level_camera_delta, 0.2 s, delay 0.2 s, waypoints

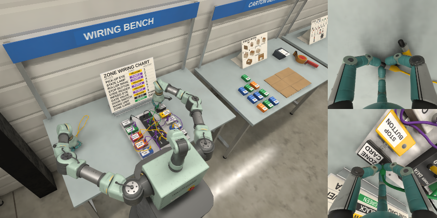R 65 1263 1058, 2 100 -1, -68 1 -73, 8, tips 0 -11 146, 11 6 146, -12 6 145. L -503 1329 686, 0 100 0, -87 0 49, 12, tips 0 16 131, 10 -6 130, -13 -9 131. Base. Camera 1332, 7 77 63, 100 -9 0

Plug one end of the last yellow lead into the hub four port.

R501506500500500500492t501516491i479488486m518488488 L500497500500500500499t500499499i502499502m501504499 B500501500
